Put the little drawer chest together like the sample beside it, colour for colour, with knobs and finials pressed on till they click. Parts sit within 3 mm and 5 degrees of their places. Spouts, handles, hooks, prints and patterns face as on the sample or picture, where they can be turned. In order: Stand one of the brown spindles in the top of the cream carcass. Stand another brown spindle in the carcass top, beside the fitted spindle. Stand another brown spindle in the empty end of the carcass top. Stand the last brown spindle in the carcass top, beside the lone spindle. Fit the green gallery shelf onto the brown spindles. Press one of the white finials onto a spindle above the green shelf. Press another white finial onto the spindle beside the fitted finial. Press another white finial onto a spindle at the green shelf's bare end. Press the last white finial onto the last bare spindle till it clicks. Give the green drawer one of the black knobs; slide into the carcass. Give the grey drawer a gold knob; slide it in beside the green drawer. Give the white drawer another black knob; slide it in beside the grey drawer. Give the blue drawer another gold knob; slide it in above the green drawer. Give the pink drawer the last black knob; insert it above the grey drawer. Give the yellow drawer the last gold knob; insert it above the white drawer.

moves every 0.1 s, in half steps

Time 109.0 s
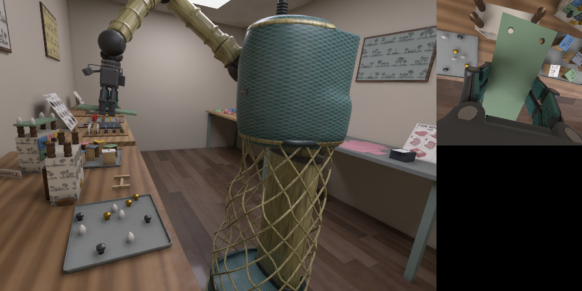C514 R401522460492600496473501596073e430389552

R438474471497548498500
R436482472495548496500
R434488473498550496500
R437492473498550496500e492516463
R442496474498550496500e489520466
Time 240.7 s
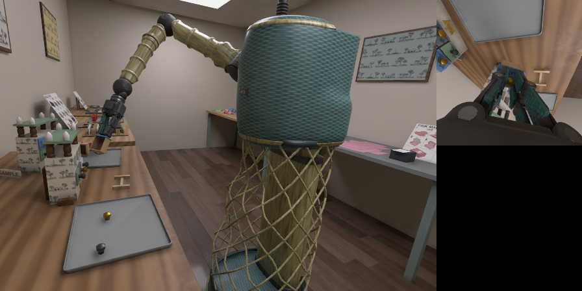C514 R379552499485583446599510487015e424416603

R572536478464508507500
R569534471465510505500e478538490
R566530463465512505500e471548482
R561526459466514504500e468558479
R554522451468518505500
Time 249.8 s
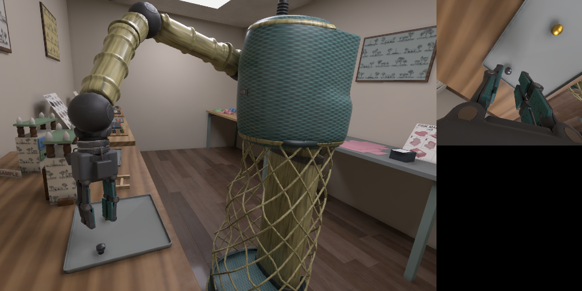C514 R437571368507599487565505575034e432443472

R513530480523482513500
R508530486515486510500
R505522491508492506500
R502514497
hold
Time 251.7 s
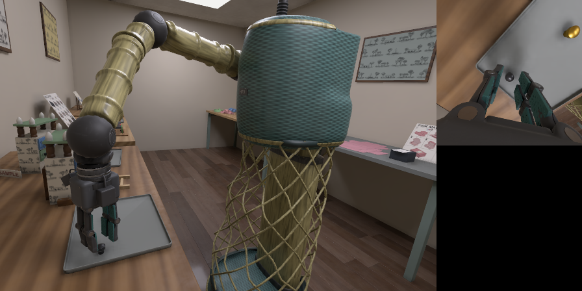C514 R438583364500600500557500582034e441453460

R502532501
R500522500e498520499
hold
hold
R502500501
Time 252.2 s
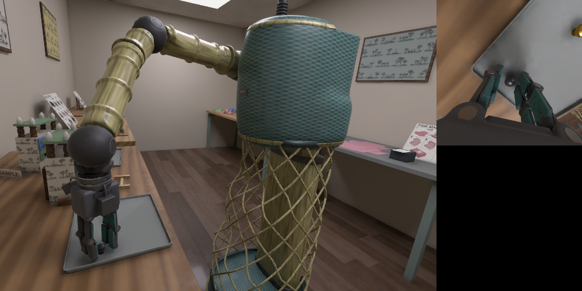C514 R438587365500600500557500582034e441457460

hold
hold
hold
R500498500500498500466
hold
hold
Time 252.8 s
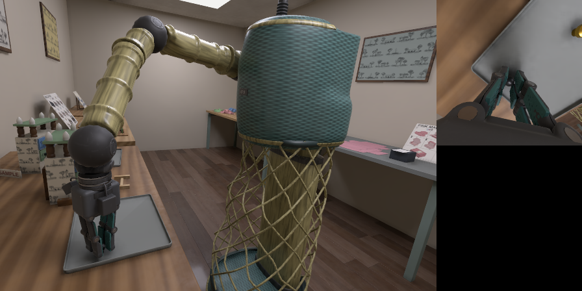C514 R438587365500600500556500583015e441457460

hold
hold
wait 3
R500492500
R502480501
R499458504500502500500
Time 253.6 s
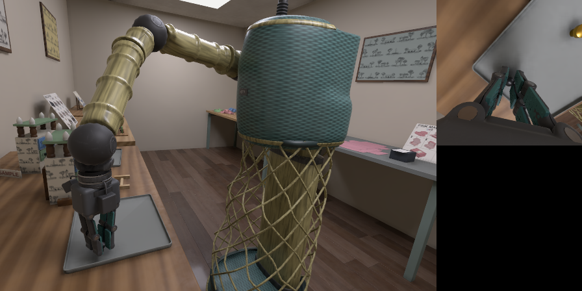C514 R438585365500600500556500583015e441455460

R497438510e493450515
R493422522500502500500e482438532
R487418538500504500500
R480428561500506500500
R473442581501508498500e469426565
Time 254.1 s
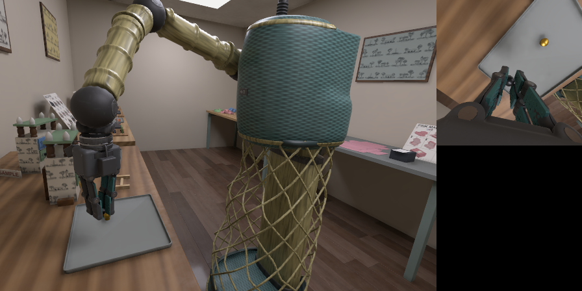C514 R435566373499600499559501581015e437437469

R467466596501510498500e461442574
R462486605500510500500e464450574
R460500611500512500500e467456573
R461508612501512498500e468464572
R461512612501512498500e471470569
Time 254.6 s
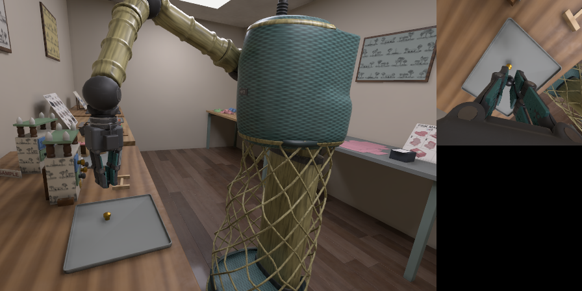C514 R427562398499600498566502575015e428423489

R460512611500512500500e476470568
R460510611500512500500e478472569
R461510612502512501500e478476569
R461508612502512501500e481476569
R460506611502510501500e484476572
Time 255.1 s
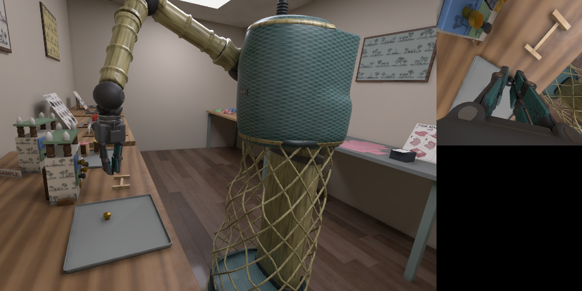C514 R416566432499600498575502566015e422415509

R458502610500510500500e484478574
R458502610500510500500e484482577
R454500609502510501500e488482580
R452498608502510501500e489486581
R449494605502512501500e490488587
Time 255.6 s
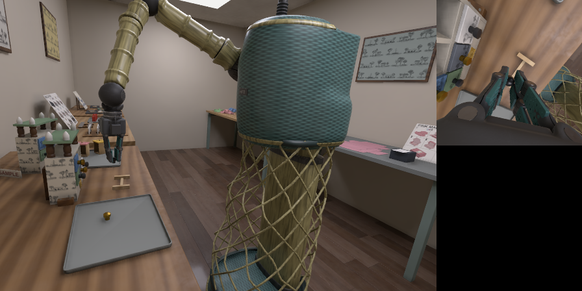C514 R404566462498600498581503559015e418410531

R445490604502512501500e492490591
R442490602500512500500e493494592
R437488598500512500500e496498592
R432486594503512500500e497504590
R428486591503512500500e498508588
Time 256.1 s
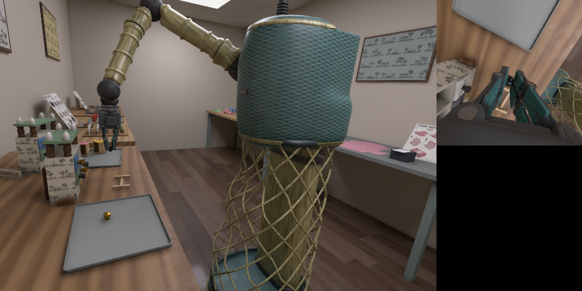C514 R387563490498600498587503549015e416409557

R423484584502514501500e501512582
R419484582502516501500e501516575
R415484578500518500500e502518568
R413482574501518498500e501522560
R408484570503516500500e498526550
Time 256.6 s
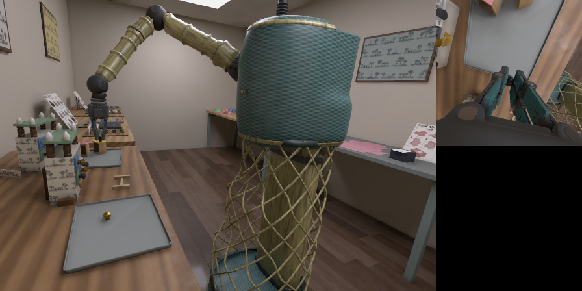C514 R367560511498600498593502537015e417414578

R406486566502516501500e494530539
R404488562500516500500e492532529
R404492559500516500500e488538518
R413504554502514501500e486544512
R424516547502510501500
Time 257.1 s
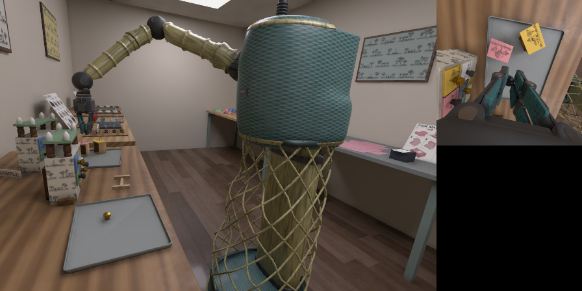C514 R339557531500600499598500522015e414424587

R444528535502506501500
R464534525502504501500
R483528512
R495518503
R500508500
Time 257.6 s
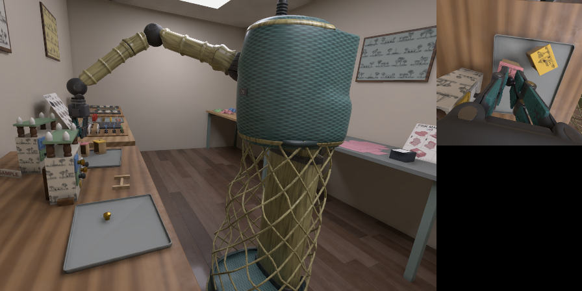C514 R330565537500600500598500518015e411433585

hold
hold
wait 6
R502498497
hold
hold
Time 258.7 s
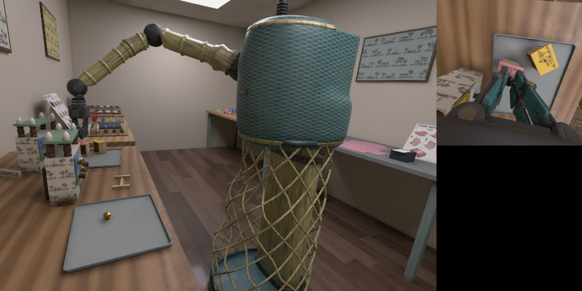C514 R330565537500600500598500518015e411433585

hold
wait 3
R503502500
R502508501
R500512500
R498514499
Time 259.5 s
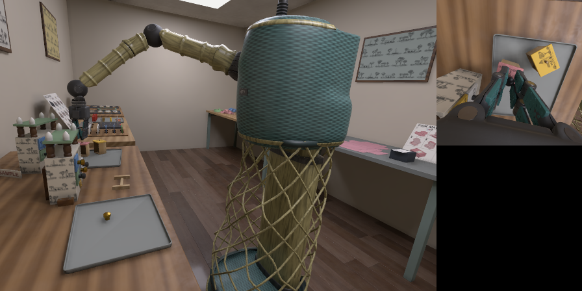C514 R330567537500600500598500518015e411434585

R500514500
R503512500e498512506
R503510500e498512506
R501508498e497508500
Re498504499
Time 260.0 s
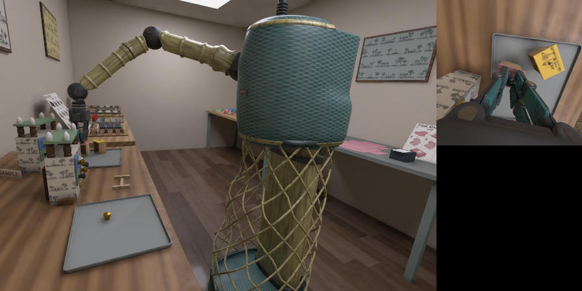C514 R330570537500600500598500518015e410436585

hold
hold
hold
R501506498
R501510498
R501516498
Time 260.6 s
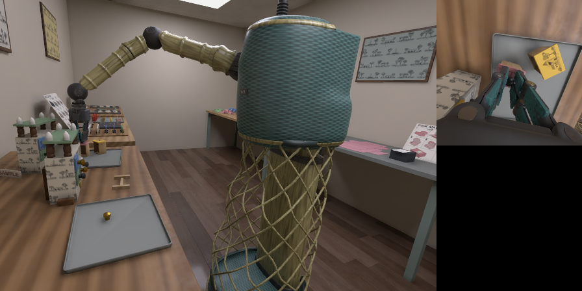C514 R330570537499600500598501518015e410437584

R503522500
R503526500
R503528500
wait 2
R502522501
R502512501
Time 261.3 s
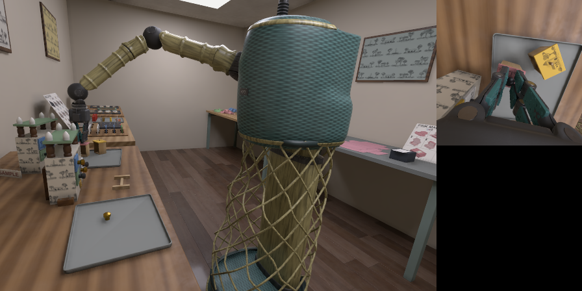C514 R330570537499600500598501518015e410437584

R503488500
R506462499498502499500
R511430499497504500500e520458529
R520416501493506502500
R535424498486508504500
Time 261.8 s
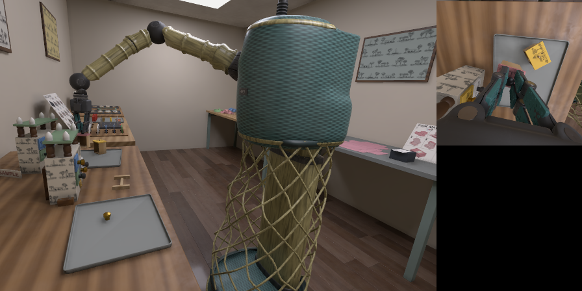C514 R333556537498600496599503515015e414428590

R548442495482512506500
R560466486477514507500e542468575
R570482479473514509500e542484579
R575498473470514509500
R579510468468514508500
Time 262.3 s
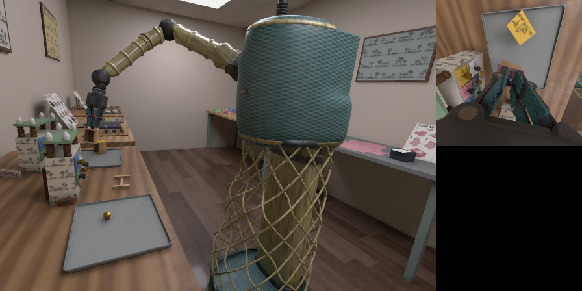C514 R348550533489596476599512502015e425419609

R577520464467512509500
R576526463467512509500e521512545
R575530460467512507500
R575532458468510505500
R576532453469512503500
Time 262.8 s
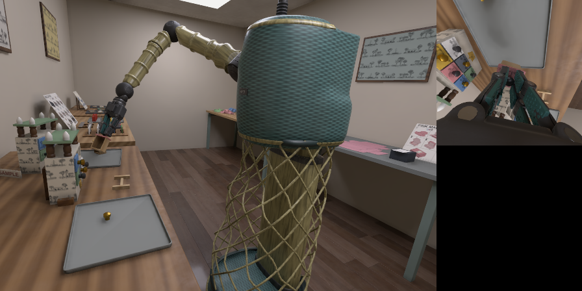C514 R371557521476582448597518484015e430420617

R575528448468512502500
R573524443469512501500
R570520438469514501500e468508447
R567518433469518501500
R562514429472520500500
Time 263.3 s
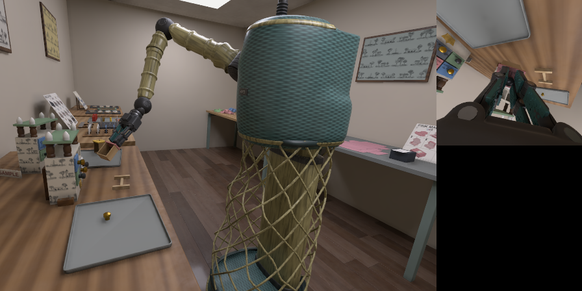C514 R390563504466564431593511465015e422420603

R556508427472520503500e461540446
R549504429473522504500
R540502434477524507500
R533500437477526510500
R529500441478528511500e463570444
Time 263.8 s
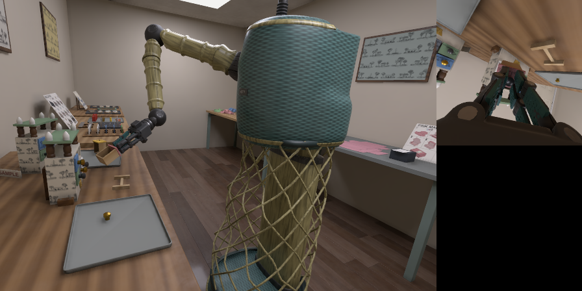C514 R400563487449547428583506445015e412433588

R527498447480528512500e466576437
R526498449480526515500e468578441
R523498452480526515500e473588438
R521498455482528516500e476588434
R519498457483528517500e481590428
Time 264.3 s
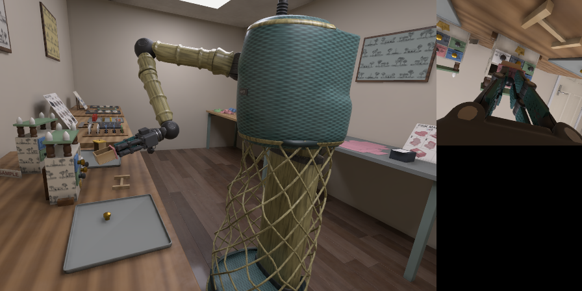C514 R406563473424525440563504422015e404454571

R519500454482526519500e486592422
R517500453482524519500
R510500452483522517500
R500502452486520517500
R491502457490514512500
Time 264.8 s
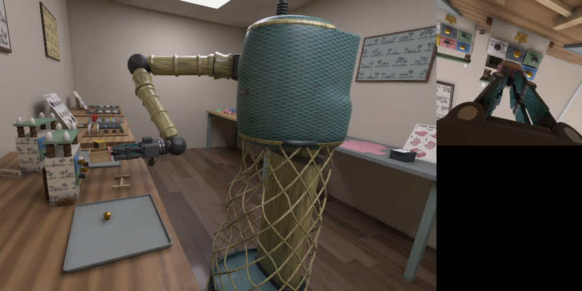C514 R408563461410505456544501410015e401476551

R483502463493510509500
R482500478
R487500487
R492498494500500500500
hold
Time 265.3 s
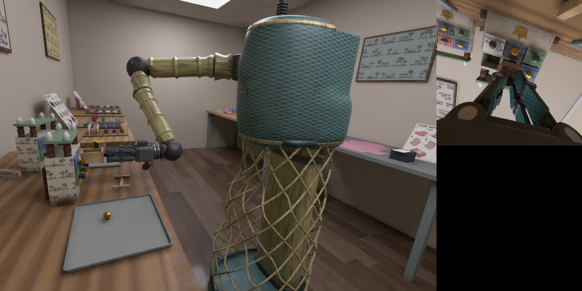C514 R405563456409501459541500409015e402480546

R500500500
hold
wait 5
R497500498
R491500495
R488500493
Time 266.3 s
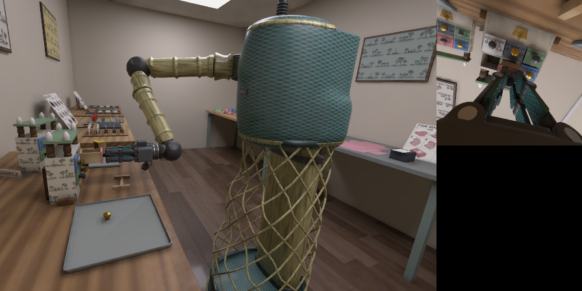C514 R404563456409501459541500409015e402480546

R488500493
R488500493
R488498493
R488498493
R491500495
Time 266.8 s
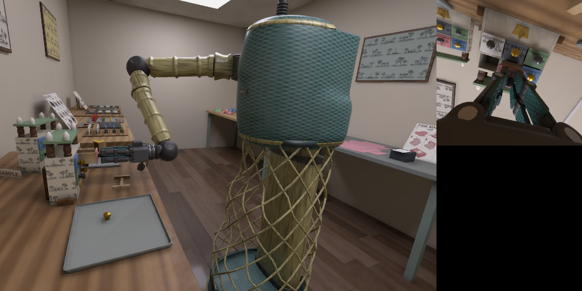C514 R400563454409501459541500409015e402479546

R496500499
hold
hold
hold
R491498493e499492494
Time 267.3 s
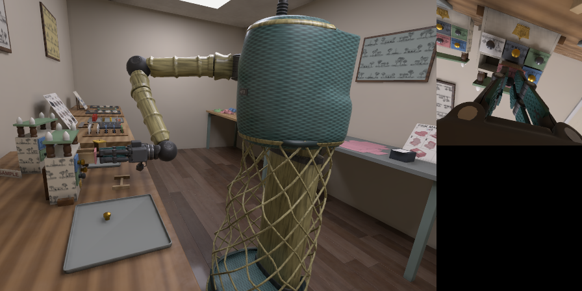C514 R399564454409501459541500409015e402479547

R479498488e499490494
R467500484e500492497
R461500482e500492497
R461498482
R467498484
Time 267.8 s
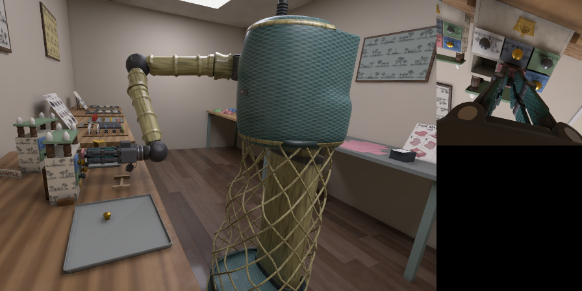C514 R390563450409501459541500409015e402477545

R474500487
R482500491
hold
hold
R493498497500500500519
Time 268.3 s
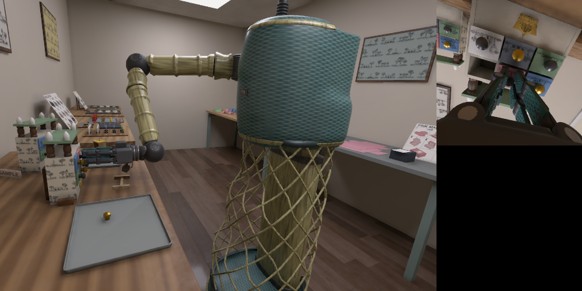C514 R387564448409501459541500409015e402476545

hold
hold
R503500500
hold
R507500503
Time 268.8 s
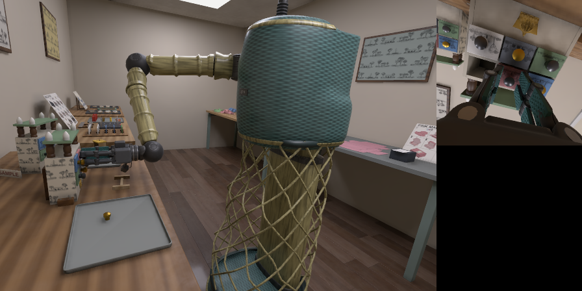C514 R386563448409501459541500409034e402476545

R515500507
R530500511502496501500
R544500512504492501500
R547500509509488502500
R542502503510480503500
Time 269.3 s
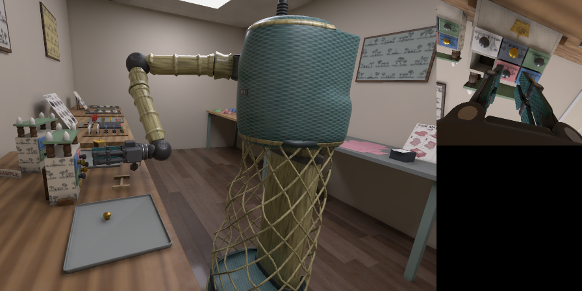C514 R395564451411502454546504411034e402475546

R532502492514474501500e499460492
R523504488517470501500
R514502486518468499500
R511504486517466498500
R508504486517466495500
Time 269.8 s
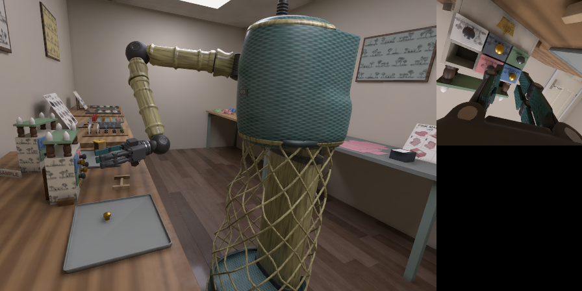C514 R401565447430511430571516432034e402463545

R508504486518466497500
R510502485518466497500e508438493
R511504486521468496500
R511504486521468496500
R513504487521468496500
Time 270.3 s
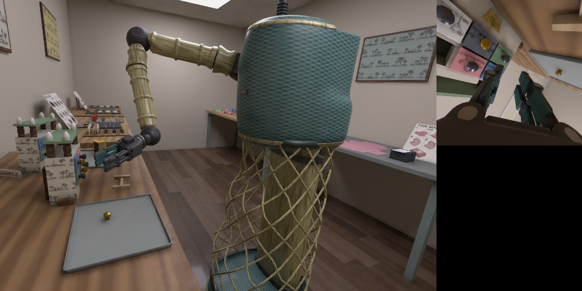C514 R404566443455527415589524460034e404447544

R514506488522470498500
R516504487524470499500
R517504483527470498500
R518504481527472498500e519446464
R518504481526472500500e520450459
